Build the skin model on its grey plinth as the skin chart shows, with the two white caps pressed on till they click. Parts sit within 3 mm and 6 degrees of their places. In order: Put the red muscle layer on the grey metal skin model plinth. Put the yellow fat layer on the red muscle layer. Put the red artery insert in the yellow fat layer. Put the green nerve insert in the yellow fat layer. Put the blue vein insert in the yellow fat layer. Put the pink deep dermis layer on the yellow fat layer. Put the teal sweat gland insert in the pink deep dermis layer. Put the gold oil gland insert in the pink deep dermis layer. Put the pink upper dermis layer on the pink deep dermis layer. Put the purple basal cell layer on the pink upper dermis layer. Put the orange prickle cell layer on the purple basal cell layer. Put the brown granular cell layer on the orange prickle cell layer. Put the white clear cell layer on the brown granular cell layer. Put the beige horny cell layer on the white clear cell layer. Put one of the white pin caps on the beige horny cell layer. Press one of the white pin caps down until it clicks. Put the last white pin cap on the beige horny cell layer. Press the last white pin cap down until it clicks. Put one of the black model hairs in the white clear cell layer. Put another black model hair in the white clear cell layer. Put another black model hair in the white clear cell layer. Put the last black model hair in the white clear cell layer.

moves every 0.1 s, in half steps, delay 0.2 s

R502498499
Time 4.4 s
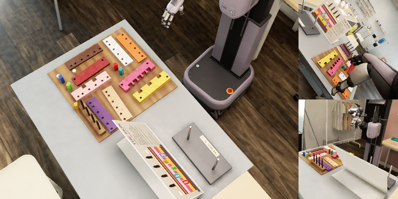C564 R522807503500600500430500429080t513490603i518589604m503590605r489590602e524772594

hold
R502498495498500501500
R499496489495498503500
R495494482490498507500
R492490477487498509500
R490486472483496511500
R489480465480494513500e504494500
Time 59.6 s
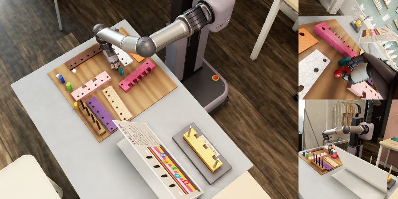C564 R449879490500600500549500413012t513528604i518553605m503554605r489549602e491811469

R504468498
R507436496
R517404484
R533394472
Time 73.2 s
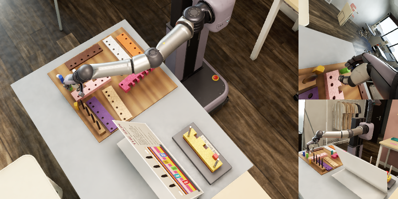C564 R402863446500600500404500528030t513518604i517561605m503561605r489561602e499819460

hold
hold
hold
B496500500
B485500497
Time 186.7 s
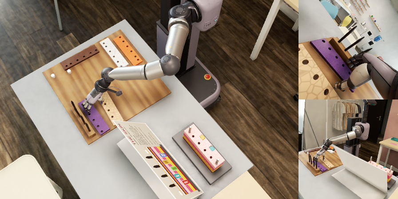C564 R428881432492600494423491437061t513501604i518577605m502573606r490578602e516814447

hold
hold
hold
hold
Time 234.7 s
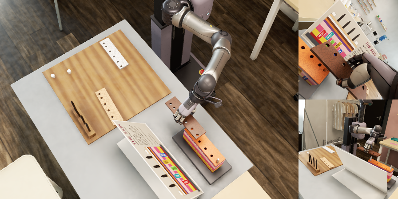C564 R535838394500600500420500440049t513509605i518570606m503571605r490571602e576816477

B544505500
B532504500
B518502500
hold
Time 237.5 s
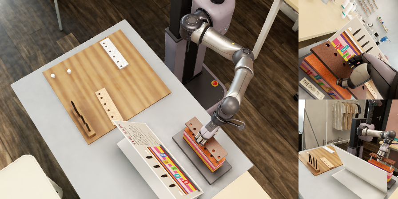C564 R553842374500600500420500440049t513509605i518570606m503571605r490571602e596818458

R504514500500498504500
R504518500
R503516501t501527495i499486498
R499512503t501529494i499484498m500492499
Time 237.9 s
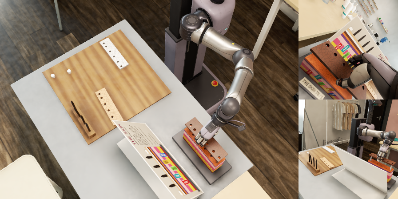C564 R554844374499600500420499440050t513508605i518570606m503571605r490571602e596819458

R500510504t502530493m500491498
Ri500483498r500495499
hold
Rt501529494
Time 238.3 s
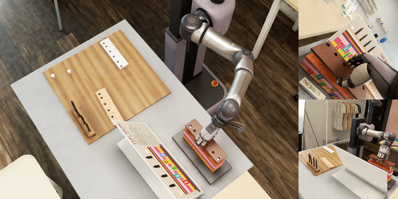C564 R554847374498600500420498440049t513509605i518570605m503571605r490571602e596821458

Rt501527495i500485498m500492499
Rt500525495i500486498m500493499r500496500
R502500504t500523496i500487499
R502508504t500521497i500488499m500494499
R500520504r500496500
R499530503e501520502
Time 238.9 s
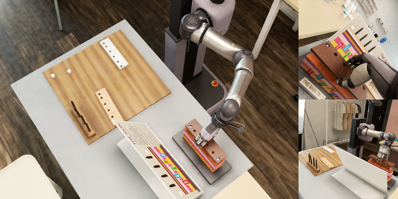C564 R554847374498600500420498440049t513509605i518571605m503571605r490571602e597821458

R501536502e500524500
R501532502t500525496i499486499m501493499e501520502
R502522504t500528494i499484498m501492498e501514502
R500512504499500498500t501529494
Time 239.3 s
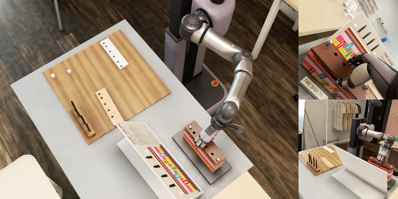C564 R554853374498600500420499440050t513508605i518571605m503571605r490571602e597824459

Ri500483498m500491499r500495500
hold
hold
Rt500521497i500488499m500494499r500497500
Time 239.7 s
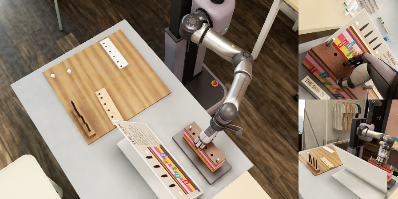C564 R554855374499600500420499440049t513509605i518570605m503571605r489571602e597825459

Rt500507500i500496500m500498500r500499500
Rt500499500i500501500m500501500r500501500
Rt500498500i500502500m500502500r500502500
Rt500497500i500503500m500503500r500504500
Rt500496500i500504500m500504500r500505500
Rt500494500i500506500m500506500r500505500
Ri500503500m500503500
Rt499498500
hold
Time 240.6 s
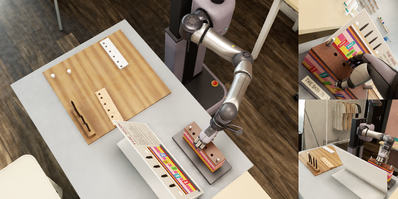C564 R554855374499600500420499440061t513503605i518576606m503576605r489577602e597825459

hold
R499468503
R495436507
R475408517e496460493
R453406531
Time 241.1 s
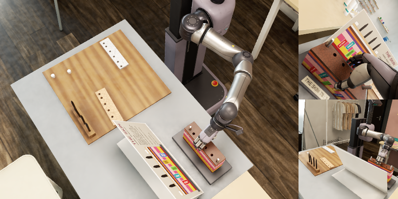C564 R553853374499600500420499440064t512501605i518577606m503578605r489578602e597825459

R423434547
R403470560
R390502567500502500500e496490497
R388516570e495500494
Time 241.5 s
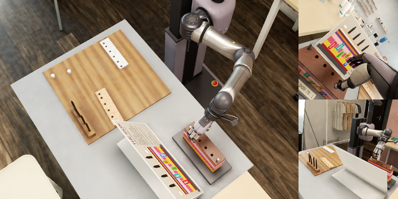C564 R546840378499600500420499440064t512501605i518577606m503578605r489578602e596818458

R390526571e489502488
R391526573e484498482
R393526576
R394526578
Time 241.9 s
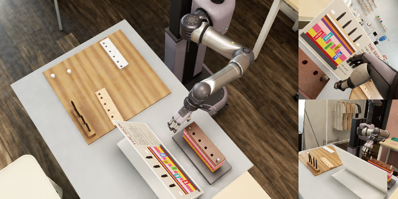C564 R524842392499600500420499440064t512501605i518577606m503578605r489578602e596816457

R399528582500502500500e468488469
R401528586e464492465
R404528589e457492461
R406528592e446486458
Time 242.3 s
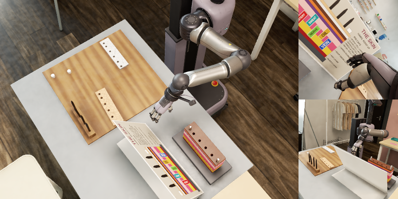C564 R506848405500600500420499440064t512501605i518577606m503578605r489578602e591814453

R410528595501502502500e441490456
R413528597e431490455
R418528602e419494454
R422530604e411496454
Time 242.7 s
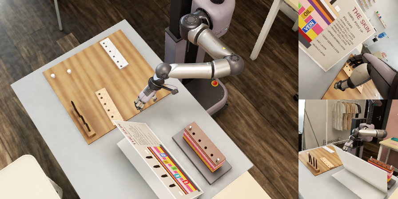C564 R489853422499600500419499441064t512501605i518577606m503578605r489578602e582812446

R425530607e401496457
R429528610500502500500e386496463
R432528612e380494468
R436528615e368502477
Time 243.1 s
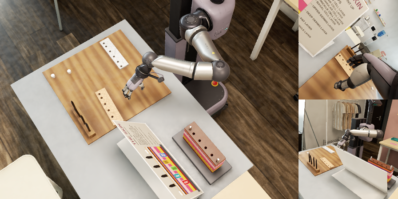C564 R475858440499600500419499441064t512501605i518577606m503578605r489578602e567811438

R440528617
R442528618
R448528620500502500500
R451528623
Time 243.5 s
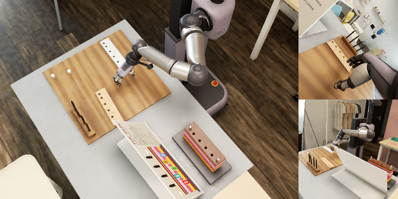C564 R464864460500600500419500442064t512501605i518577606m503578605r489578602e544811433

R457528624
R459528625
R462528626
R464526625501502502500
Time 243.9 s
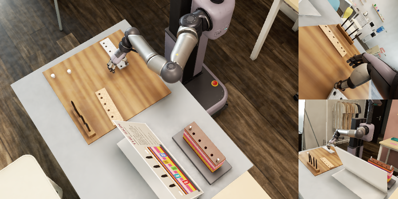C564 R455869482500600500418500443064t512501605i518577606m503578605r489578602e518813437

R466526624
R469526618
R478530591
R486532559
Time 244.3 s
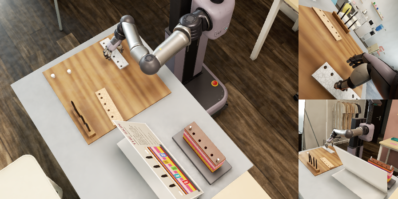C564 R449874504500600500418500443064t512501605i518577606m503578605r489578602e495817451

R494524528
hold
R501502502
hold
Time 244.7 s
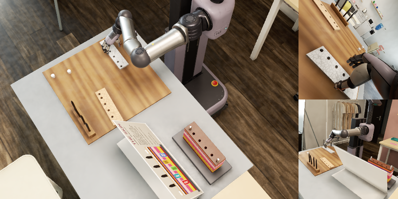C564 R446879514500600500418499443064t512501605i518577606m503578605r489578602e485821461

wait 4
R504498498
R504498495
hold
hold
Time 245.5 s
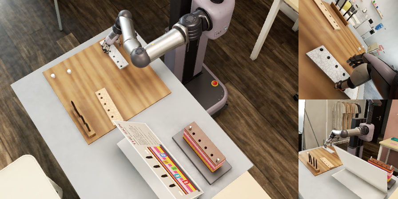C564 R446879514499600500418500443064t512501605i518577606m503578605r489578602e485821462

hold
hold
R504518498499502498500
R504538498
R504548498
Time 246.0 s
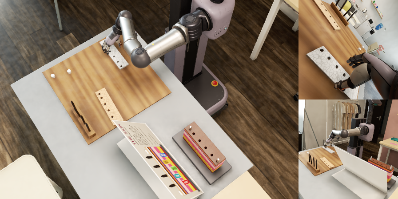C564 R446880514499600500418500443064t512501605i518577606m503578605r489578602e486821461

R503542501
R503526501
hold
hold
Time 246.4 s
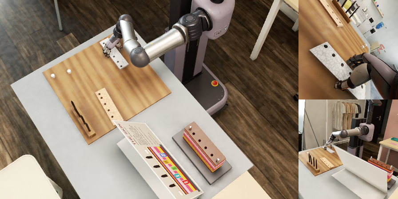C564 R446887514500600499417500444064t512501605i518577606m503578605r489578602e485821462

hold
Rt500502500i500497500m500496500r500496500
Rt500510500i500489500m500489500r500489500
Rt500510500
Rt500508500i500496500m500495500r500495500
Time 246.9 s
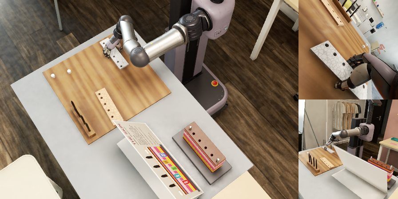C564 R446888514500600500417500444061t512502605i518576606m503575605r489576602e484822463

Rt500504500m500499500r500499500
Rt501517499i500493499m500496499r500498500
Rt502529495i499485498m501493498r500496499
Rt502531494i499484498m501491498
Rt501532493i499481497m501489498r501495499
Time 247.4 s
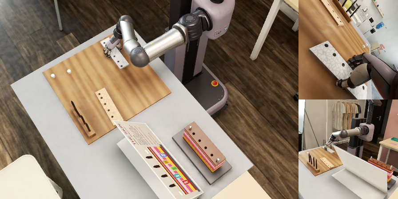C564 R446888514500600500417500444051t513506605i518570606m503570605r489570602e484822463

Ri500481497
hold
Rm500489498
Rt500529494i499483497r500496500
Rt500527495i499484498m500490499
R504494498t499524496i500486498m500491499
R504468498t499523496i500487498m500492498r500497500
R506438490t499522497
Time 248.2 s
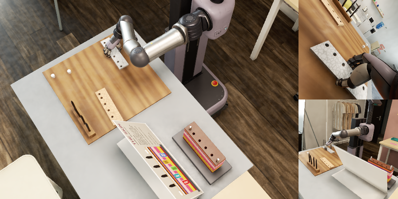C564 R446888513500600500417500444049t514507605i517569605m503569605r489569602e484822463

R512416467t499522497i500488499m500493499
R521412437t500522497i500489499
R529428405t500527496i500486499m501492499
R537448386500498500500t501528495i500485498m501491498r501496500
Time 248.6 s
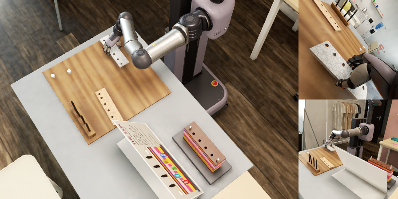C564 R447878510500600500417500444050t512507605i518569605m503569605r489569602e487820459

R540464378t501529495
R541470375
R543470376
R546470377
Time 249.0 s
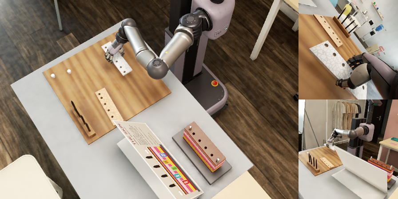C564 R453869490500600500417500444049t512507605i518569605m504569605r490569602e503816444

R550470379500498500500
R552470380
R557470380
R560470383
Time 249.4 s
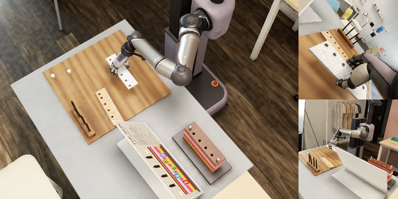C564 R459865471500600500418500443049t512507605i518569605m504569605r490569602e528813434

R565468387
R569468390497498499500e623504524
R571468390
R575468393500498500500
